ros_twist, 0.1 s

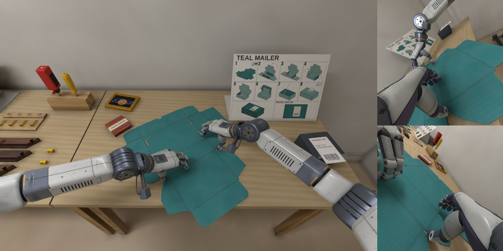R 609 -95 25, 15 18 -97, 63 74 24, 71, tips 21 4 124, 21 90 126, 4 89 125, -12 90 122, -27 91 108. L 455 50 24, 12 -20 -97, -46 86 -23, 69, tips 11 -5 124, 21 -89 126, 4 -90 125, -12 -90 122, -28 -91 108. Base. Head 0 48. Camera 127 1 652, 67 0 -74, 0 -100 0

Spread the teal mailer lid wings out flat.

right_twist: {linear: {x: 0.043, y: -0.023, z: -0.001}, angular: {x: 0.00, y: 0.00, z: 0.00}}
right_gripper: {position: 0.068}
right_thumb: {thumb_x: -0.015, thumb_y: 0.007, thumb_z: 0.008}
right_index: {index_x: 0.000, index_y: 0.000, index_z: 0.000}
right_middle: {middle_x: 0.000, middle_y: 0.000, middle_z: 0.000}
right_ring: {ring_x: 0.000, ring_y: 0.000, ring_z: 0.000}
right_little: {little_x: 0.000, little_y: 0.000, little_z: 0.000}
left_twist: {linear: {x: -0.037, y: -0.093, z: -0.001}, angular: {x: 0.00, y: 0.00, z: 0.05}}
left_gripper: {position: 0.065}
left_thumb: {thumb_x: 0.017, thumb_y: -0.007, thumb_z: 0.000}
left_index: {index_x: 0.000, index_y: 0.000, index_z: 0.000}
left_middle: {middle_x: 0.000, middle_y: 0.000, middle_z: 0.000}
left_ring: {ring_x: 0.000, ring_y: 0.000, ring_z: 0.000}
left_little: {little_x: 0.000, little_y: 0.000, little_z: 0.000}
cmd_vel: {linear: {x: 0.000, y: 0.000}, angular: {z: 0.00}}
head: {pan: 0.00, tilt: 0.00}
